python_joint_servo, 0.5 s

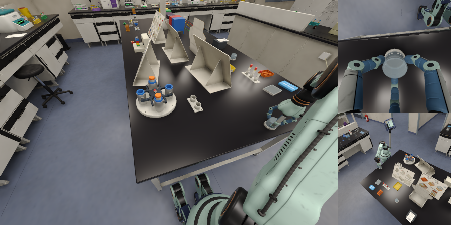R joints 64 27 90 13 58 -125, 230 -475 42, 0 0 -100, 58 81 0, 51, tips 0 -33 147, 29 17 147, -29 17 147. Torso joints 128. Base. Head -17 50. Camera 61 187 553, 61 -19 -77, -30 -95 0
arm.servo_j([1.119, 0.474, 1.574, 0.221, 1.019, -2.178])
arm.gripper.move(0.051)
arm.move_thumb(0.000, -0.033, 0.147)
arm.move_index(0.029, 0.017, 0.147)
arm.move_middle(-0.029, 0.017, 0.147)
torso.move(0.128)
base.move(0.000, 0.000, 0.000)
head.move(-0.302, 0.880)

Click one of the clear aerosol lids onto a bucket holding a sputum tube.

arm.servo_j([1.123, 0.460, 1.561, 0.217, 1.045, -2.175])
arm.gripper.move(0.032)
arm.move_thumb(0.000, 0.000, 0.131)
arm.move_index(-0.009, -0.005, 0.122)
arm.move_middle(0.010, -0.006, 0.121)
